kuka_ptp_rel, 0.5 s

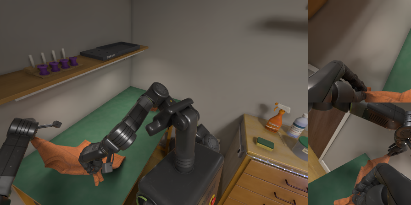R joints 129 -5 -80 107 -100 79 -102, 317 194 230, 8 2 -100, 77 64 7, 0, tips 15 36 123, 21 48 125, 3 46 125, -12 47 122, -28 49 110. L joints 110 53 -83 89 66 -60 24, 663 295 231, 32 10 -94, -92 25 -29, 0, tips 14 -39 125, 22 -49 125, 7 -51 125, -13 -47 122, -28 -49 110. Torso joints 185. Base. Camera -69 336 776, 54 -66 -52, -74 -67 8

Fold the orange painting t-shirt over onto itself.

R: PTP_REL {A1 10.34, A2 -1.21, A3 -2.17, A4 -3.78, A5 7.98, A6 -6.19, A7 -1.42}
L: PTP_REL {A1 2.34, A2 3.70, A3 1.35, A4 3.16, A5 -0.11, A6 -1.20, A7 -0.33}
